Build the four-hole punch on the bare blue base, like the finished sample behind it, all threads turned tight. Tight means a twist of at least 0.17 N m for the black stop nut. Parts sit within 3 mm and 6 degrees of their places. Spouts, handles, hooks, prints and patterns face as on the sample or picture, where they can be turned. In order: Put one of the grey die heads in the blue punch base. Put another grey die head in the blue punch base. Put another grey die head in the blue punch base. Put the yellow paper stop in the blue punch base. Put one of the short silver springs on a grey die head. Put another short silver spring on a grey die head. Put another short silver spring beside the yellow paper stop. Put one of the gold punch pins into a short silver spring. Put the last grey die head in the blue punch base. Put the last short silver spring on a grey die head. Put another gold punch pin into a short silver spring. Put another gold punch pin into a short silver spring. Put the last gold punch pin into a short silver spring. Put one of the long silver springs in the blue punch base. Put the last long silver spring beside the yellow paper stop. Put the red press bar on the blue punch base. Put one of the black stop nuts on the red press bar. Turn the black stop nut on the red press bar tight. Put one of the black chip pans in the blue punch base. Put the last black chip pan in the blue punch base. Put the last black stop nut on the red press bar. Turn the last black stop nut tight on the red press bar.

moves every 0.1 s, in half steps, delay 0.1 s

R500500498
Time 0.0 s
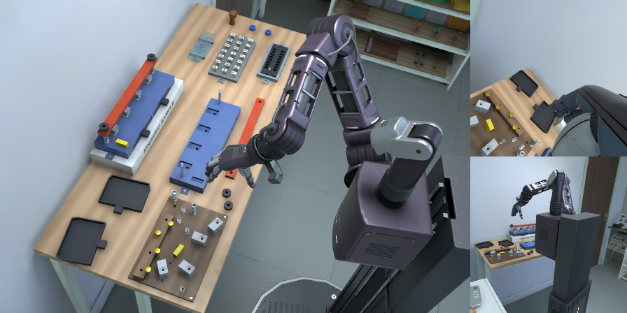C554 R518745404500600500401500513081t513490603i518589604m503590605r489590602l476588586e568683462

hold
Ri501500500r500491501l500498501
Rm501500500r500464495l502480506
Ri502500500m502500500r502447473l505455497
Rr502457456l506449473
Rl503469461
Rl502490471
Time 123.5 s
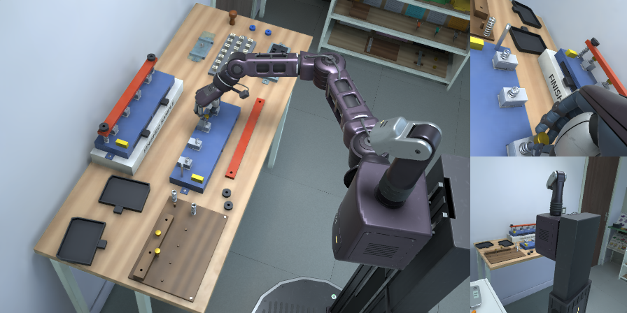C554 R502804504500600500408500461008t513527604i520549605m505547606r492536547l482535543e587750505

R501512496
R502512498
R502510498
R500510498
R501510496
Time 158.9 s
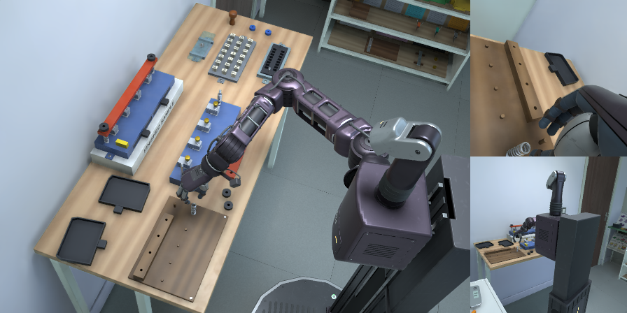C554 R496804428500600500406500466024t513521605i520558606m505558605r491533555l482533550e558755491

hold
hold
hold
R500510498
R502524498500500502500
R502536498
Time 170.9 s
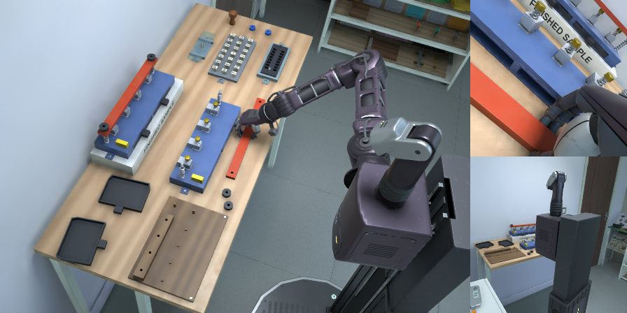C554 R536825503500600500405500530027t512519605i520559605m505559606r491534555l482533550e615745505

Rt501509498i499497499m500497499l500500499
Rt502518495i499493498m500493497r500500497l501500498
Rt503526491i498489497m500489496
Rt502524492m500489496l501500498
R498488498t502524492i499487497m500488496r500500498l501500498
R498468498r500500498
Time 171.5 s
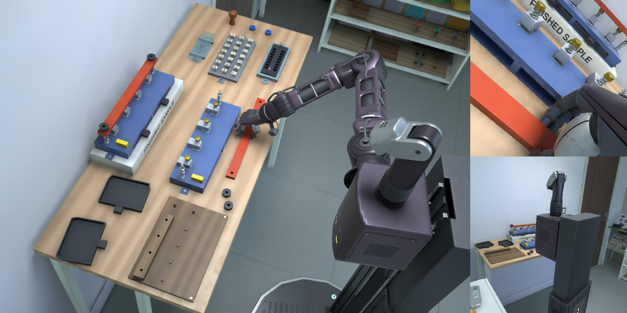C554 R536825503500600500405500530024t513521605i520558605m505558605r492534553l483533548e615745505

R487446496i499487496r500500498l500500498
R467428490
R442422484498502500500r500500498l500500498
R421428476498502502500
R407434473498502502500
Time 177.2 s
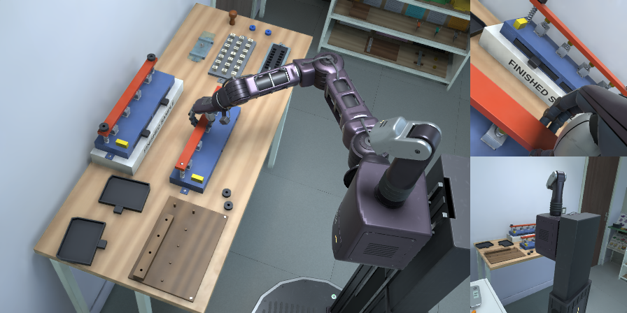C554 R499803494499600500406499534024t513521604i521558605m506558605r492536547l482535543e586749504

R505498497
R500500498
R500502498
R501504496
R501508496
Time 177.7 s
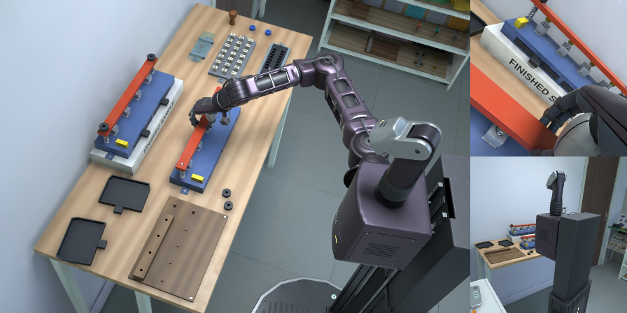C554 R499804494499600500406499533024t513521604i521558605m506558605r492536547l482535543e586750504

R501508496
hold
hold
hold
hold
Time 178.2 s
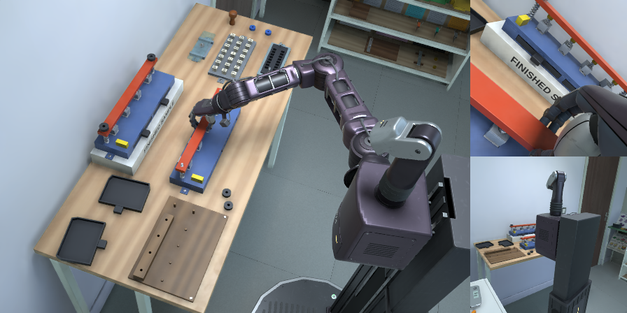C554 R499805494499600500406499534024t513521604i521558605m506558605r492536547l482535543e586750504

hold
hold
hold
R500498498
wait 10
R501500496t502516496i499492498m499492497
Rt500504500i500498500m500498500
Rt500498500i500502500m500501500
Rt500497500i500504500m500504500
Rt500493500i500507500m500507500r500500501l500500501
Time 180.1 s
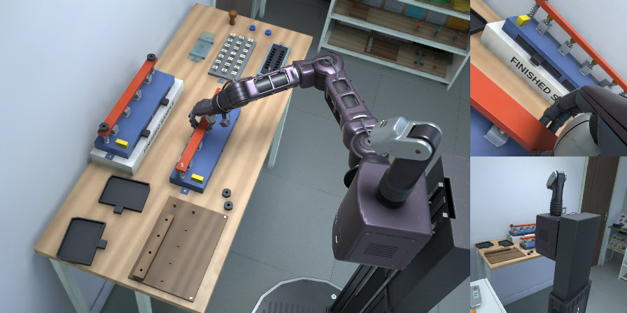C554 R499805494499600500406499534029t513518605i521560605m506560605r492536547l482535543e586750504

Rt500493500i500506500m500507500r500500503l500499503
Rt500496500i499503500m500503500r500499503
Rt500499500r500499505l501498504
R502492500t500501500l500500503
R502476498
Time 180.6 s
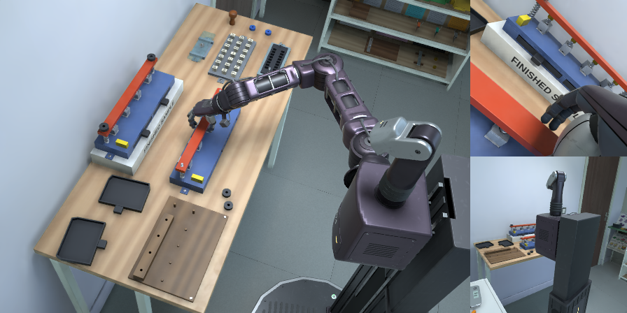C554 R499805494499600500406499533040t513513605i520565605m506565605r492534552l482533547e586750504

R504464491500498500500r500500502l500500501
R514468470500488500500l500500501
R522478447500476500500r500500502
R530488432500468500500l500500501
R534500425500464500500l501499501
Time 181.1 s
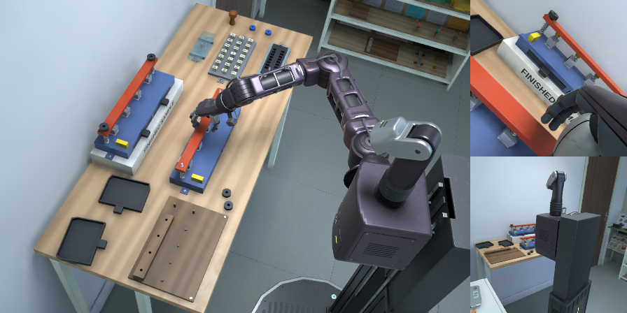C554 R503798485499600500402499520039t513514605i520565605m506565605r492534555l482534549e589748505

R534514423500464500500l501499501
R532526424500464498500
R534534423500464498500
R534536423498462500500
R534538423498462500500
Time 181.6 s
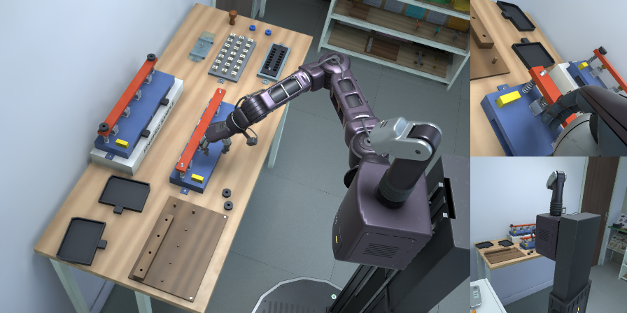C554 R512805465499600500401499487039t513514605i520565605m506565605r492534555l482533550e591750505

R534538423500464500500
R531536426500466498500
R528530436498470498500e484508497
R521522453498478500500e485504495
R512514468500486500500
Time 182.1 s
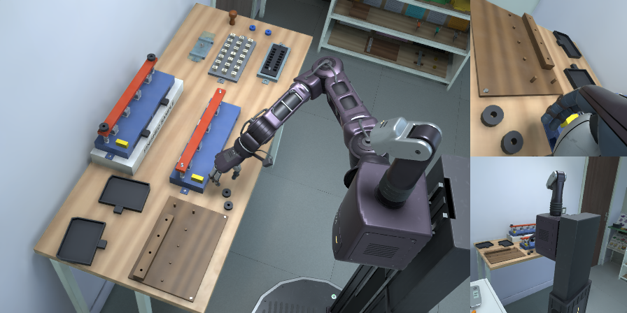C554 R519813449500600500408500460039t513514605i520565605m506565605r492534555l482533550e587753504

R507508483500492500500
hold
hold
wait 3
R498500500
hold
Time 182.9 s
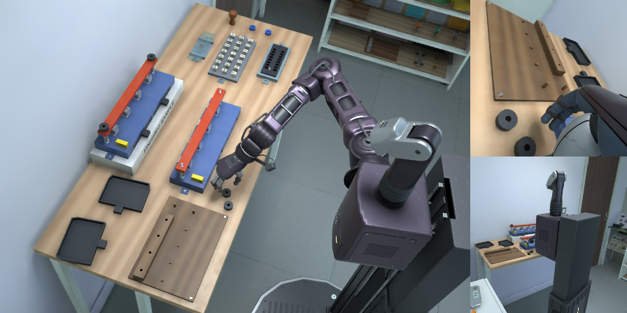C554 R520815447500600500410500457039t513514605i520565605m506565605r492534555l482533550e586754504

hold
hold
R501510496
R501524496
R500536498
R500542498
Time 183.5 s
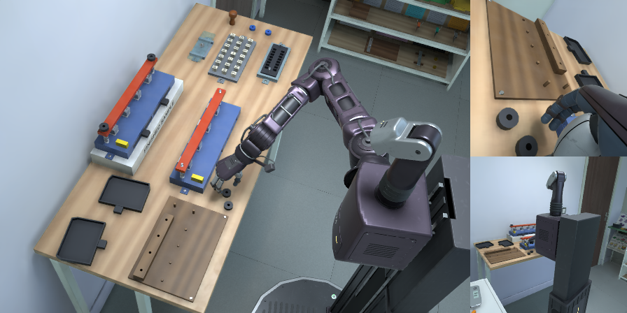C554 R520818447500600500410500457039t513514605i520565605m506565605r492534555l482533550e585755504

R500534498
R500522498
R502512498
R500504498
hold
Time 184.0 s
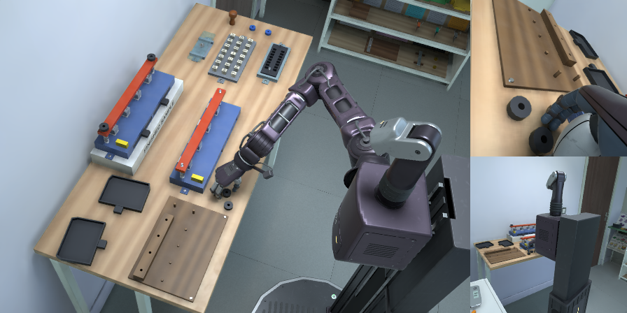C554 R520825447500600500410500457039t513514605i520565605m506565605r492534555l482533550e584758503

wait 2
Rt500505500i500495500m500495500
hold
Rt500505500i500495500m500495500
Rt500505500i500495500m500495500
Rt500505500i500495500m500495500
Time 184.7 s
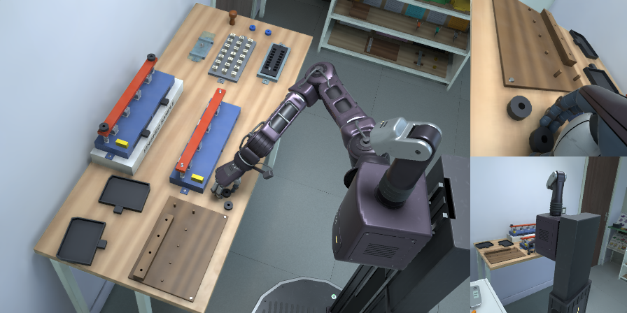C554 R520824447500600500410500457029t513519605i520560605m505560605r492534555l482533550e584758503

Rt500505500i500495500m500495500
Rt500503500i500495500m500495500
Ri500499499m500499499
Rt501508498i500497499m500498499r500500499l500500499
Rt501513496i499496498m500496498r500500497l500500498
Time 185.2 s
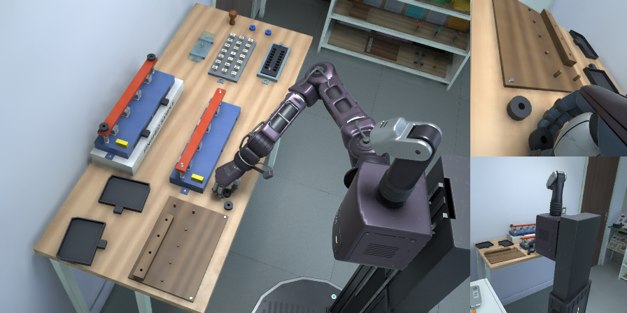C554 R520824447500600500410500457022t512521605i520556605m506556605r492534555l482533550e584758503

R500490498t501514496i499494499
R500472498i499493499m499494498l501500498
R487454502500496500500i499492498r500500498l501501498
R464444508500486500500r500500498
R439440513500476500500m500494498r500500498l500500498
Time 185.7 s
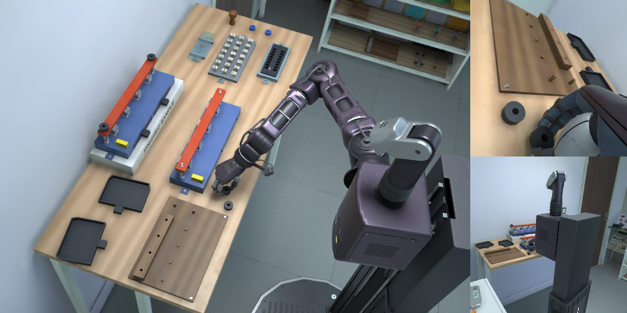C554 R518818447500600500411500455020t512523604i520556606m505555605r492534552l483533547e584754503

R423438519500470502500
R417436520500468502500t502512497r500500498l500500498
R417436520500468502500
R420442518500468502500
R422454516497468504500r499501498l500501499
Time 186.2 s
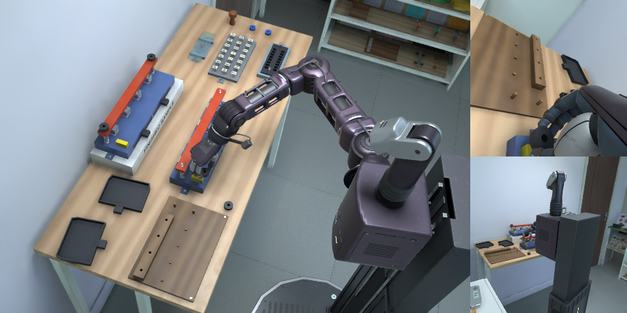C554 R498802453499600499426499433020t512523604i520556605m505555605r492534549l482533544e571750499

R433474512497474504500
R452494510500482502500e456500476
R473504505500488500500
hold
R500500500
